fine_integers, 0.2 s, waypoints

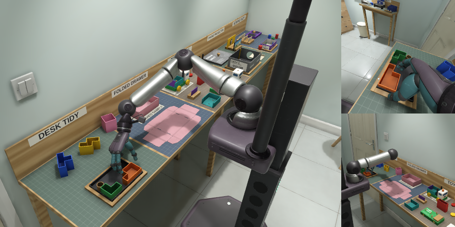R 395 368 54, -40 2 -92, 1 100 2, 80, tips 15 -1 124, 24 95 125, 7 95 126, -10 41 60, -22 41 54. Base. Camera -197 967 916, 44 -68 -58, -82 -57 4
39454,36787,5420,-110,-27282,-239,8017,1494,-52,12442,2358,9470,12550,677,9461,12555,-1004,4149,5961,-2207,4130,5398,0,0,0

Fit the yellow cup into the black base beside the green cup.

42194,36454,9469,-1529,-28515,-2010,8203,1503,-196,12431,2350,9583,12537,674,9493,12552,-1001,4056,6413,-2107,3830,5798,-10,-12,-1
